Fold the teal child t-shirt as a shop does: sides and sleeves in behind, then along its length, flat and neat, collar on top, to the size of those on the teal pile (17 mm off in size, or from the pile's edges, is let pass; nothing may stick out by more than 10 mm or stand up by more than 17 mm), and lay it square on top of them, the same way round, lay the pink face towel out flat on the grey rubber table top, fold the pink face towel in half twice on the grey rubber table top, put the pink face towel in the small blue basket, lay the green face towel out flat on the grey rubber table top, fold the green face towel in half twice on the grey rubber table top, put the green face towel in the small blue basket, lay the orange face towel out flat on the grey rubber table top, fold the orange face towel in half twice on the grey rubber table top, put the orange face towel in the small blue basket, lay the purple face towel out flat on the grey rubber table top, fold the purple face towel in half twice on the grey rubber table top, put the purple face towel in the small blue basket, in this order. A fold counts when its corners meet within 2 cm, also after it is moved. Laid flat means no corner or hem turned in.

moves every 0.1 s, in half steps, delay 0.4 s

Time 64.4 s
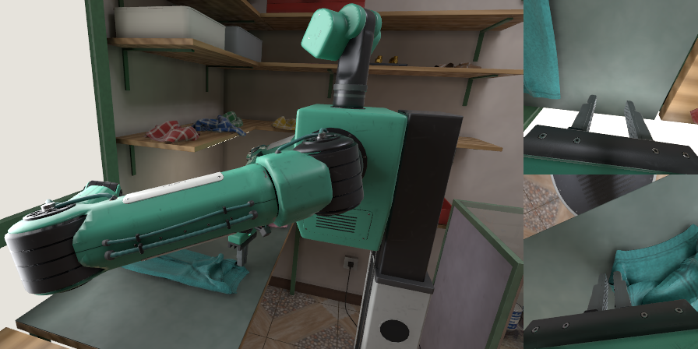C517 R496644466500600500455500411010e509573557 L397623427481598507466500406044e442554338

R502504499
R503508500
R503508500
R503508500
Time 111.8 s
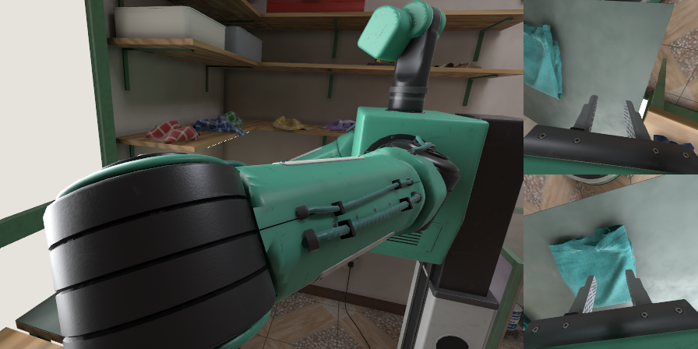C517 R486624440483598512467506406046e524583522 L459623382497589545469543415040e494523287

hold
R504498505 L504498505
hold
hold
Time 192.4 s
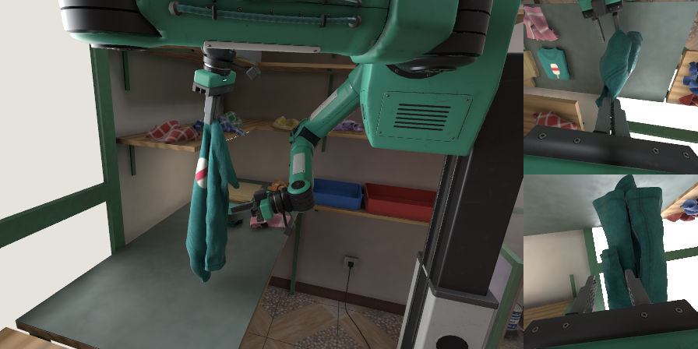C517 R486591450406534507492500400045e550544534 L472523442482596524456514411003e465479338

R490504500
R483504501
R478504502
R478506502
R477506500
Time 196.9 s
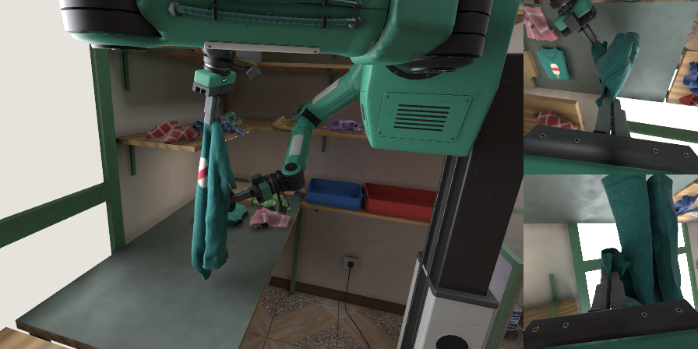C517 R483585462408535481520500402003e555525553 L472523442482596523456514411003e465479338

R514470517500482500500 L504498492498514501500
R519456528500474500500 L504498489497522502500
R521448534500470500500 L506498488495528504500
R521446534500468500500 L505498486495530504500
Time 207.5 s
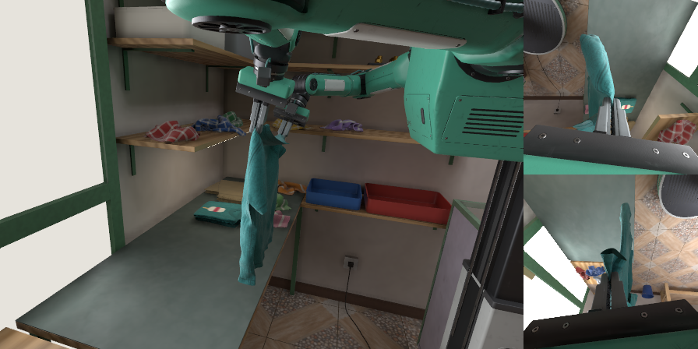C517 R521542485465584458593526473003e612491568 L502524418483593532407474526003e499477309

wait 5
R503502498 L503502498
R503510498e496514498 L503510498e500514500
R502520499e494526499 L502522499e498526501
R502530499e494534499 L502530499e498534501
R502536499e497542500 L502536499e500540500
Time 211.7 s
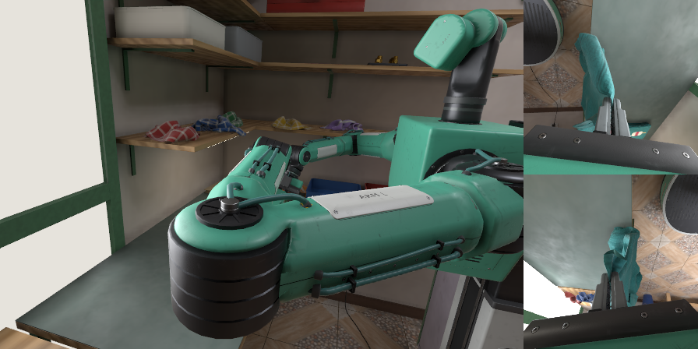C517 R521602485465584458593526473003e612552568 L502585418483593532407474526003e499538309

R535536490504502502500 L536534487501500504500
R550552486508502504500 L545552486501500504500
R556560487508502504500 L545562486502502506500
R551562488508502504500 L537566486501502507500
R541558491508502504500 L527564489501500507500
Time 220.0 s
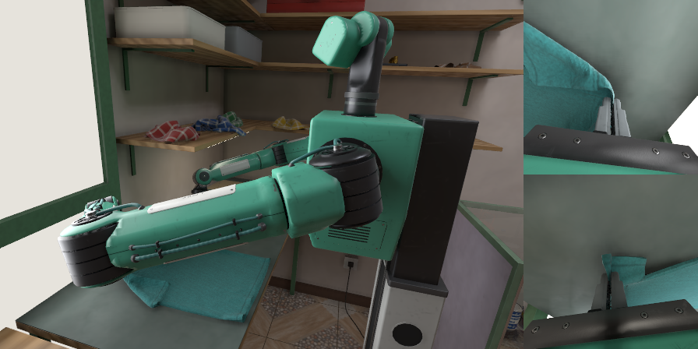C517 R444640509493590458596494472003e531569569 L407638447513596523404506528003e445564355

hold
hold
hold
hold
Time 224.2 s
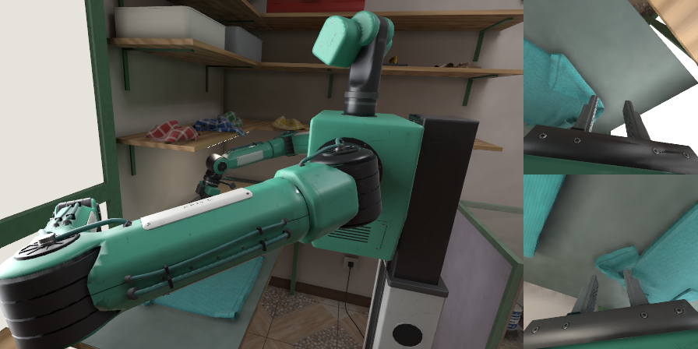C517 R449625516472594481555500416041e543558577 L404623415493594533403500477040e455554318

R492504471498526497504 L514502525499468496500e488502524
R492504471499526496500 L514502525499468496500
R491504472500526497500 L514504525500470497497
R491504472499526498500 L514506525500470497500
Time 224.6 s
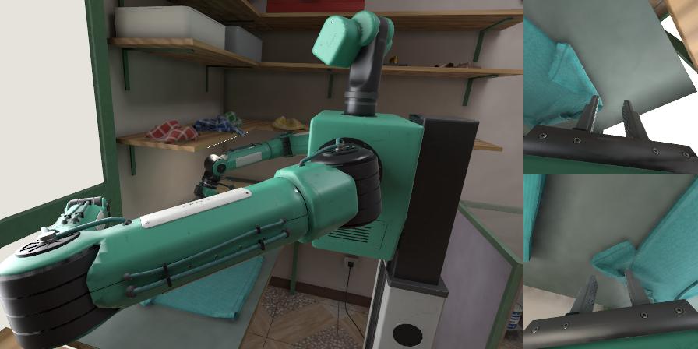C517 R448625512471594485543499410044e539559576 L406623418488594531408502460037e454554320

R491506472499528498504 L512506526500468497500
R491508472499526498500 L512506529500468497500
R492508473500526497500e464508477 L512506529499468496500
R492508473500526497500 L512508529501468494500
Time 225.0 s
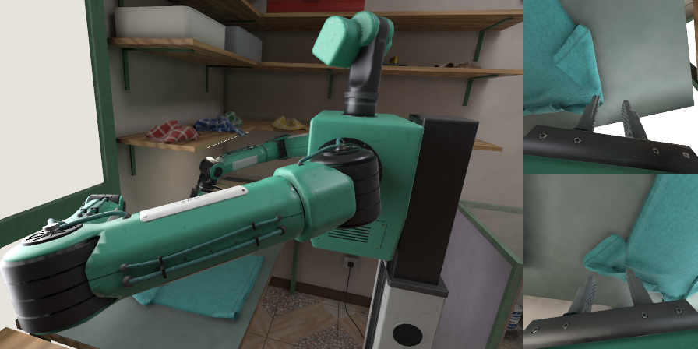C517 R446627506471595490524497403048e532562572 L409624424484595528420504440034e452555324

R489508473499526498504 L512508529500468497497
R491510472498526497500 L511510530500468497500
R491510472498526497500 L512510531500468497500e489508541
R489510473499526498500 L511510530500468497500
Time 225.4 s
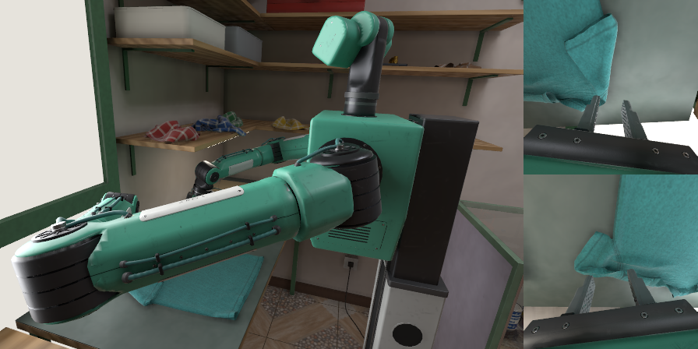C517 R444628501471595495506496400052e526565568 L411626429481595524435506424034e449557330

R489512473500526497500 L512510531499472496500
R488516471502522499500 L508518537499484498500
R484520469502520499503 L502524542498494501500
R481524472503520498500 L496530544496498501500
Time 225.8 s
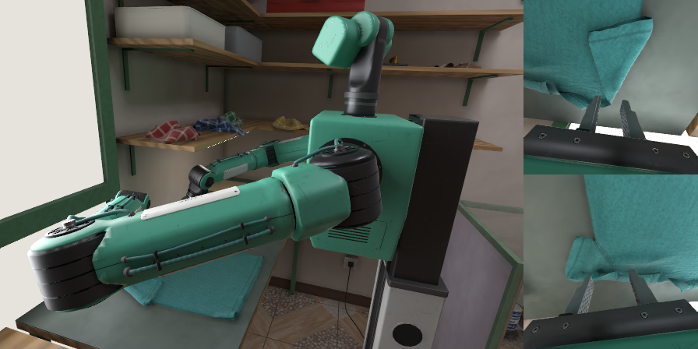C517 R441631494473596500483495402056e520568562 L413629437478596518459508409031e447559338

R479528476504518499500 L490534543496500501500
R485530487504512499500 L489534531
R488528494503508500500 L489530519
R488522501503504500500e488504484 L489524509
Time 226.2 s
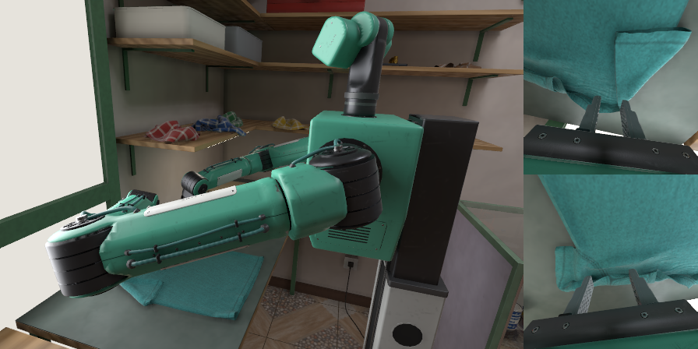C517 R438634489475597505468496405056e513573555 L414632444477596514472507404031e446563348

R488516504 L491518505498500501500
R484506505502500499500 L488508504
R482502506 L488502504
R478498507 L485498504
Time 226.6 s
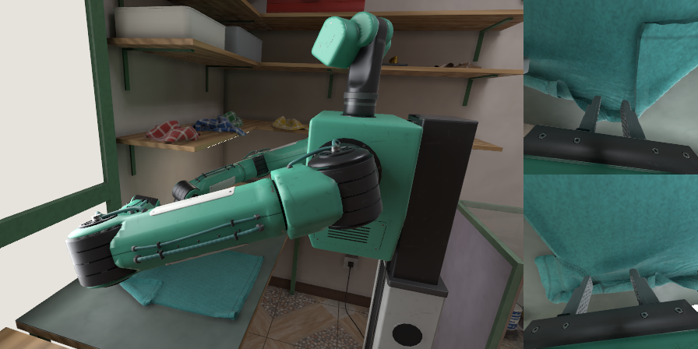C517 R433642485477597510456499410059e508577548 L411640452477597512472505404031e446567358

R476498508 L485498504e498496514
R473498511 L485498504e498494514
R471498512 L485498504
R475496510 L488498504
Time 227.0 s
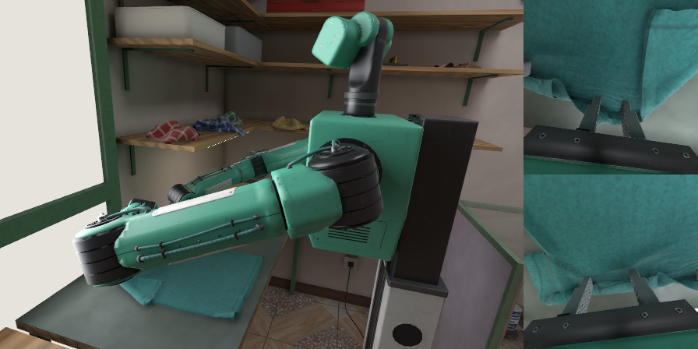C517 R430644486478597512456501410059e506576546 L408643454477597511472504404031e446568360

R482496506 L491498502
R492498503
hold
R503498500
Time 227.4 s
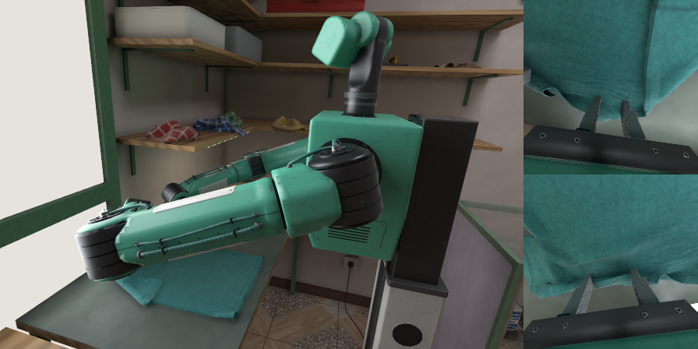C517 R424644488478597512456501410059e504576544 L405643455477597511472504404031e446567363

hold
hold
hold
R497498500 L500492497
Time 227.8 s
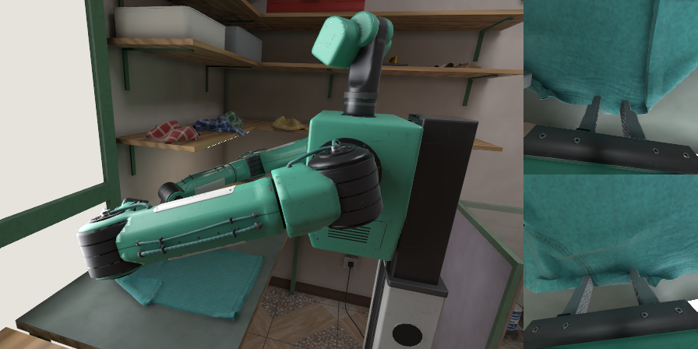C517 R421644489478597512456501410059e503575543 L403643455477597511472504404031e446567364

R492498503 L500486497
R486496505 L499480496
R484498505500500503500 L501476494
R484498505 L501474494503502500500
R485498507 L501474494
R488496504 L499478496
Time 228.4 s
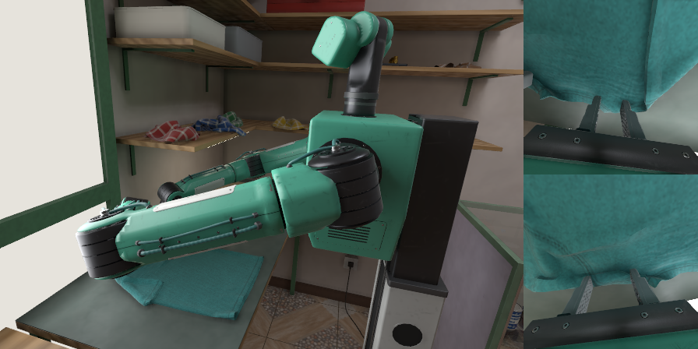C517 R420644490478597512456501410059e503575543 L403642455477597511472504404031e446567363

R491498502 L500484497
hold
hold
L502498499
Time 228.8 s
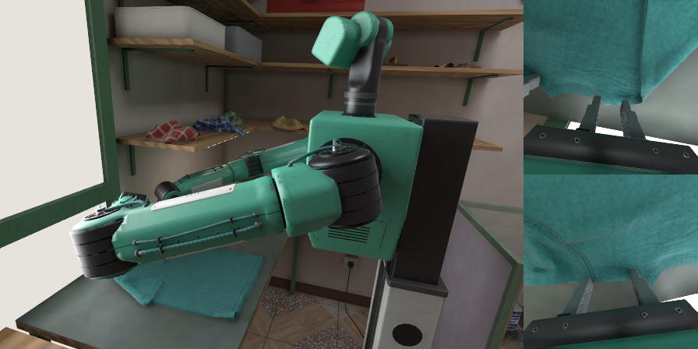C517 R416644491477597512456500410059e502575542 L403637454477596513471506404031e445565360

R503498500500502500500
hold
R502498499
L502498496
R496496501 L505492484499500498500
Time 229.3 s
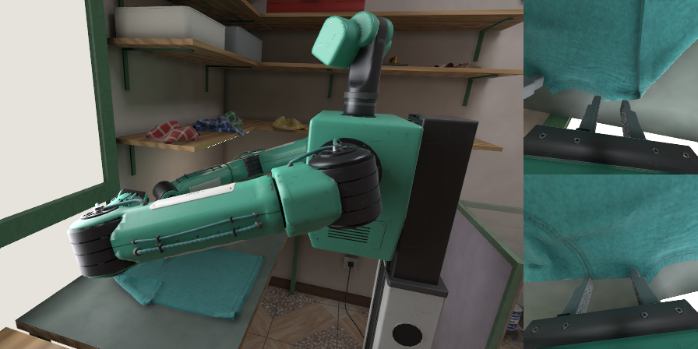C517 R415644492477597512456500410059e501575541 L403635453477596513471506404031e445564360

R491496505 L509486470
R486496505 L514482453500500497500
R484498505 L520480444499500496504e502484450
R485496504498498501500 L524480443499498496500
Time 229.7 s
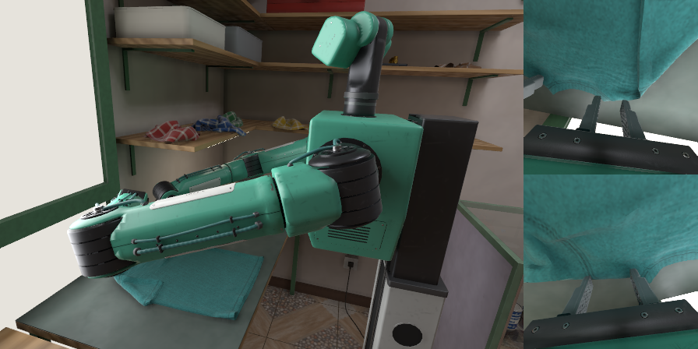C517 R415644492477597512455500411059e501575541 L403635453477596513471506404031e445564360

R488496504 L531482448498498497500
R494496505 L536484455498500497500
R498494504 L538486458499500496500
R501486502 L542490460499500496500
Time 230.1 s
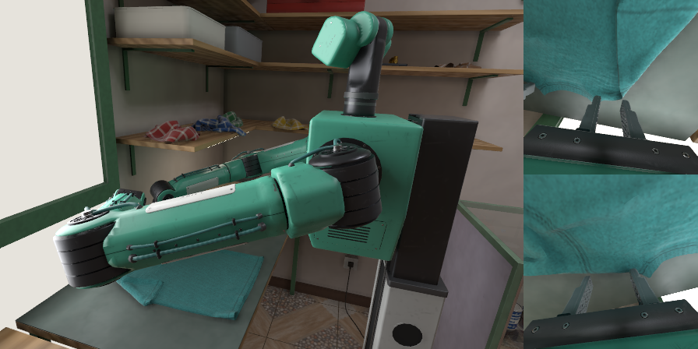C517 R411644493477597512455500411059e500575539 L405632444479597512471506404035e445562350

R503476500e494486502 L547492463499500496500
R503466500e494480505 L553494467499500496500e510492467
R502460503 L554496468498500497500
R503464500 L546496477498500497500
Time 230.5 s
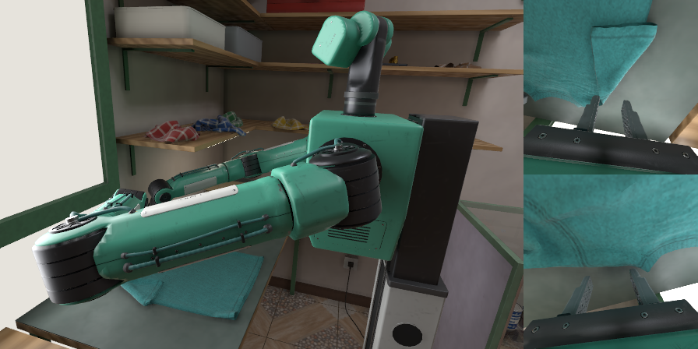C517 R409644494476597511456499410059e500574539 L411629435481597511472505404035e447560339

R503476500 L535498486
R501486502 L518498494
hold
hold
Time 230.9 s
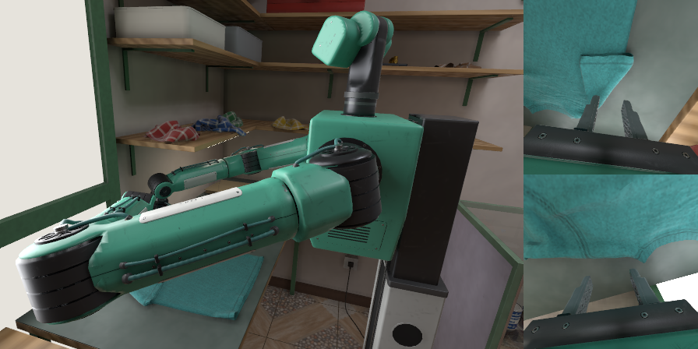C517 R409637494476597511456499410059e499571541 L423628426483598510472505404035e450558330

hold
hold
B499500500
B491500499
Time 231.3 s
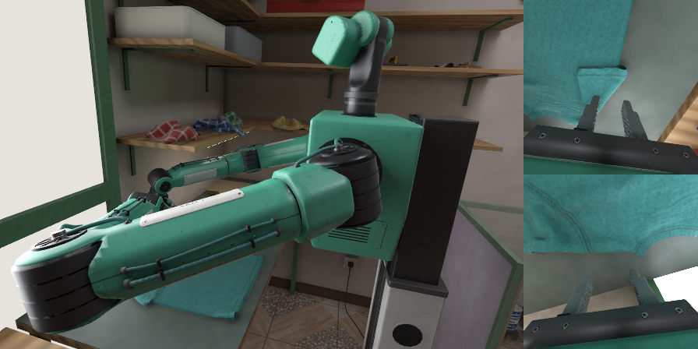C517 R409634494477597511456499410059e499569541 L427628424485598510472505404035e451558328

B476500499
B461500498
B454501498
B456501498
B465500498
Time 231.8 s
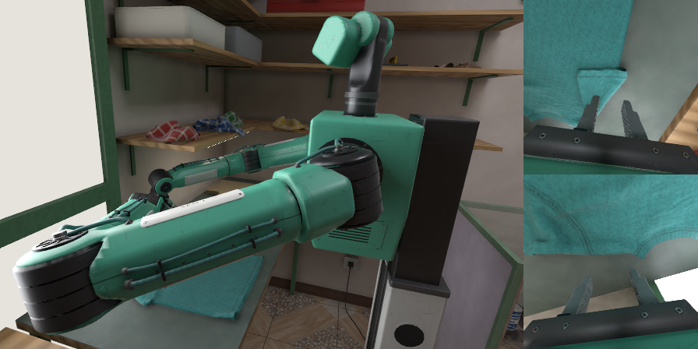C517 R411635494477597511455500411059e501569541 L429629424485598510472505404035e452558328

B481500499
hold
hold
hold
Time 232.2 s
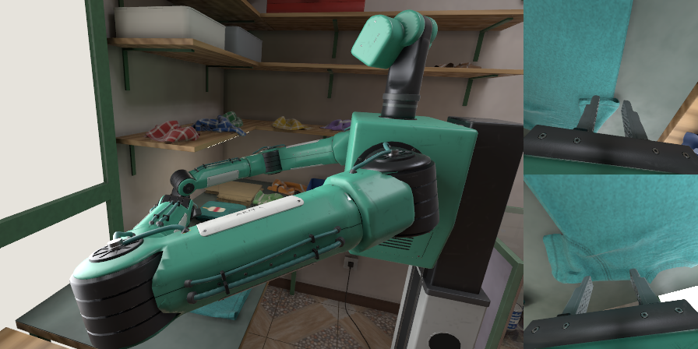C517 R432633489476596511455499411059e519569537 L449627418484598510472505404035e469558323

hold
hold
hold
hold
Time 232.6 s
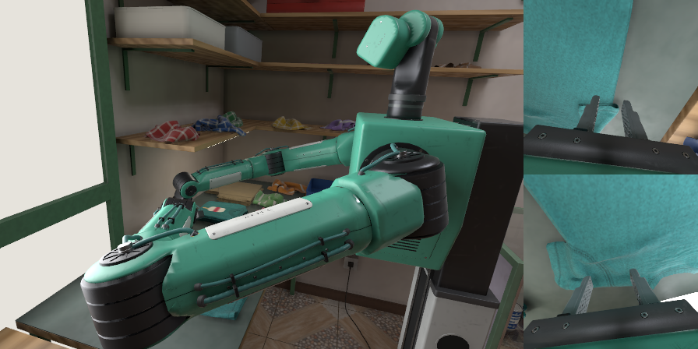C517 R432635489477597511455500411059e523570534 L450629419485598510472505404035e473559323

hold
hold
R506496498
R525490490500498500500 L500498500500506500500
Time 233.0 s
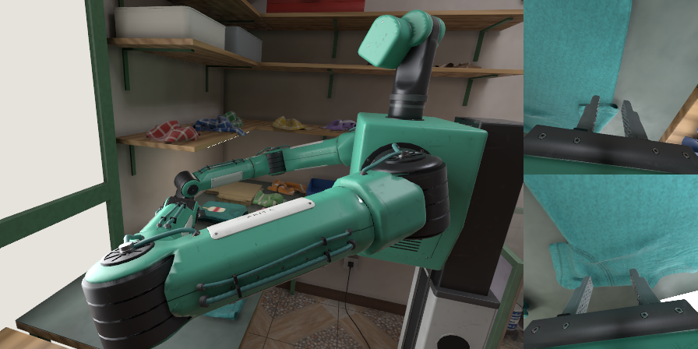C517 R434634489476597511455499411059e523569535 L451628418485598510472505404035e473558322

R548484478500496500496 L495498504497514500500
R569478464499496498500 L492498506497522500500
R583476453499494498500 L491498507497528500500
R586478448500492497500e515498519 L489500506496530498500
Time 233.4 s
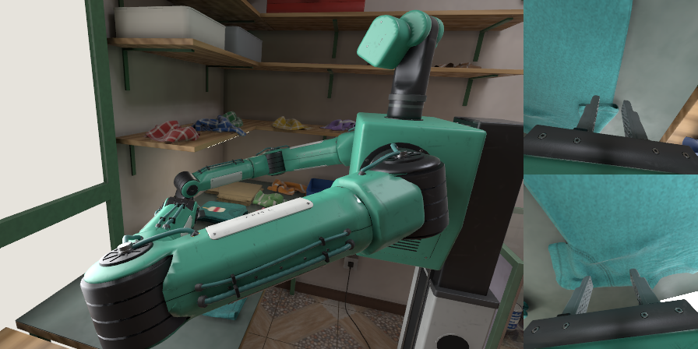C517 R433634489477597511455499411059e523569535 L451628418485598510472505404035e473558322

R583482448500492497496e509498511 L491502507496530498500
R579484446500494497500e505504504 L489502509497530500500
R575488444499494496500e502506499 L489500509497530500500
R570490443498494497500 L489500509496530498500
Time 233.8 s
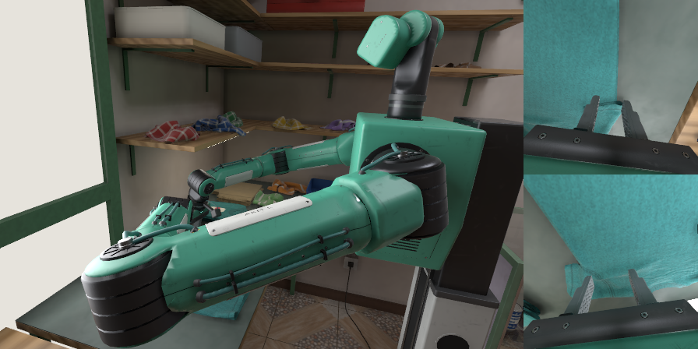C517 R450629480477597510459499409055e528570540 L448628419487599510454503411035e472558324

R565492444499494498496 L489502509496530498500
R561496445500492497500 L487502510497530500500
R557496443500492497500 L487502510497530500500
R550496443500494497500 L489502509496530501500
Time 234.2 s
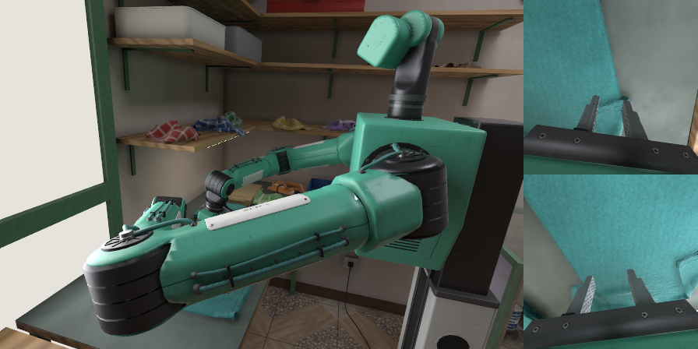C517 R466626468478597508464500407051e529570542 L446629421491599510435502424035e471557327

R543498444498494497497e481508472 L489504509494530499500
R538500445499494498500 L487504510496530498500
R535502445502496499500 L489506511497530500500e492496526
R533508441502496499500 L489506511497528500500
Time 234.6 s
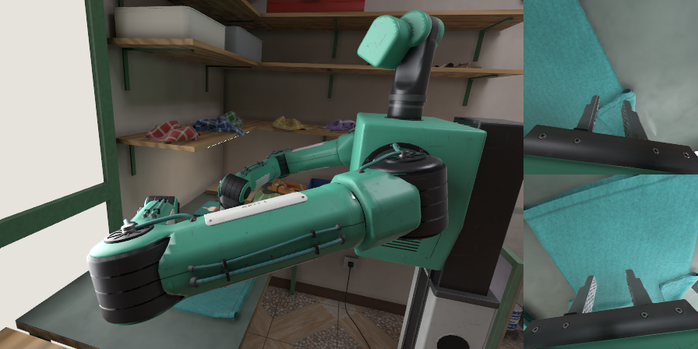C517 R479625456479597507469500405047e528573539 L442629423494599509419501441035e470557330

R529512439502496499500 L489508511494528499500
R525518438502498499500 L489512511494530499500
R522522437504498499497 L488514514496530501497
R520526434 L487514513497530500500
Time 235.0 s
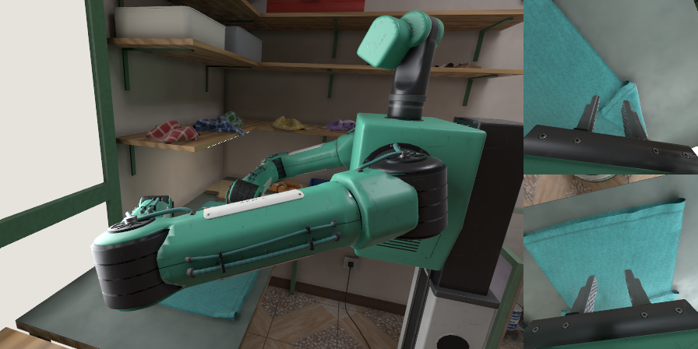C517 R487626444480598507472501404044e523575531 L439631426497600507408500461035e469556335

R514530431502498499500 L488516514497530500500
R510534431502496499500e484516434 L488518514494530499500
R507534434 L488516514494528499500
R502526448501498502500 L491512512497522500500
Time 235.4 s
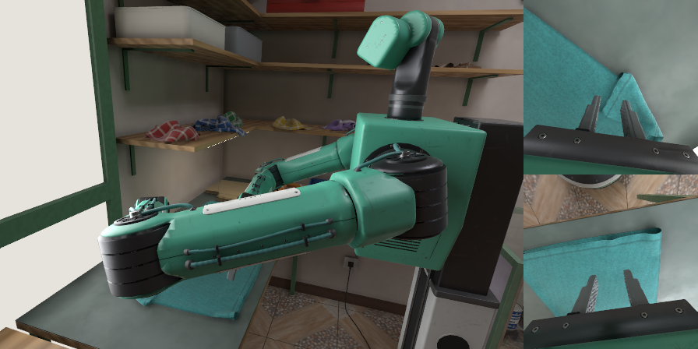C517 R492629432481598508474503403040e518580519 L437634428499600504402499480032e468557341

R502518463 L496508508498516501500
R501510482500498500500 L498502504
hold
hold
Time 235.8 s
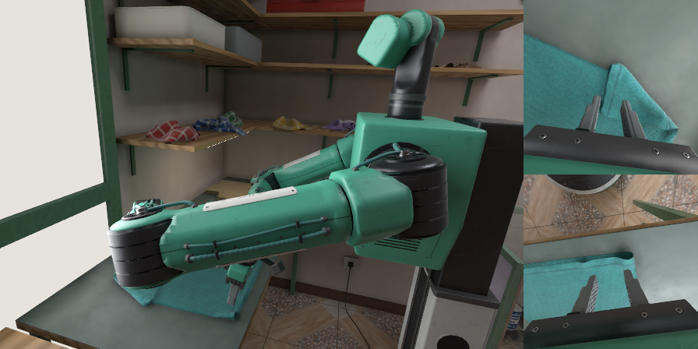C517 R493637417481598509476505403041e515585504 L433637431500600501400500502032e467558347

hold
L503498500
hold
R502498503
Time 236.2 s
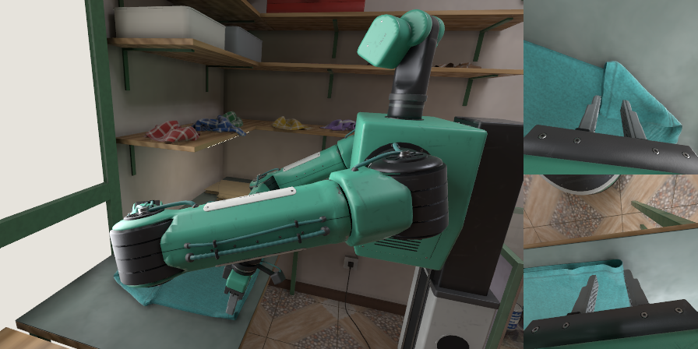C517 R493640411481598510477505403041e514586499 L432639432500600500400500509032e467559349

hold
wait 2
R500504500 L498504501
R499510498 L495510504
R496518498 L491516505
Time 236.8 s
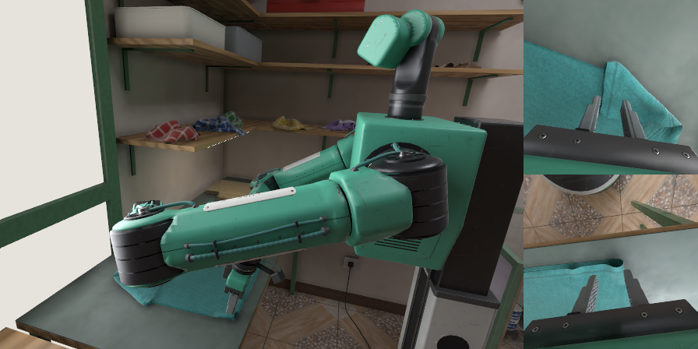C517 R493640412481598510477505403041e515586499 L432639432500600500400500509032e467559349

R495522496 L489520506
R495518496 L491518505
R498510497 L494510502
R502504499 L498502501
hold
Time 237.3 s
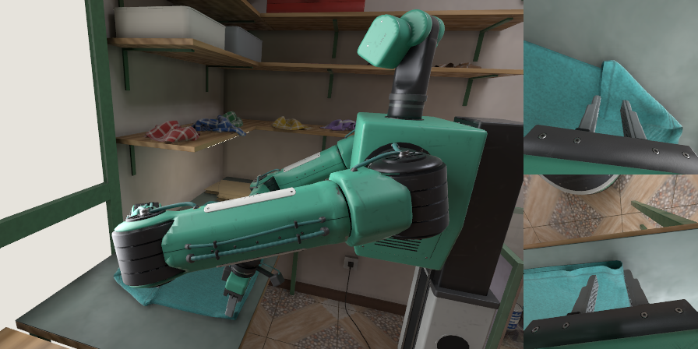C517 R493642411481598510477505403041e515587499 L431641432500600500400500509032e467560351

hold
hold
hold
hold
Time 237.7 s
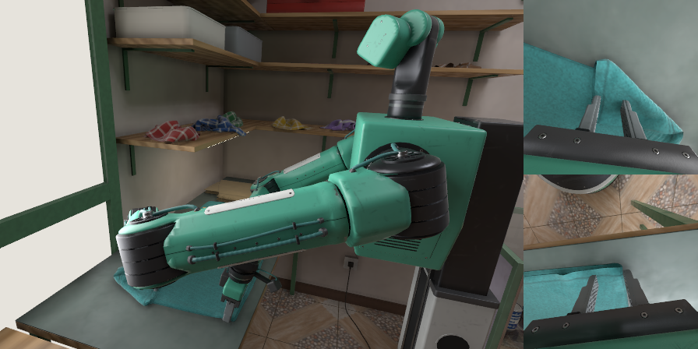C517 R491645411481598510477505403041e515588498 L429644433500600500400500509032e468562353

L502498503
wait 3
R501500502
R501502502 L503502500
R501504502 L503504500
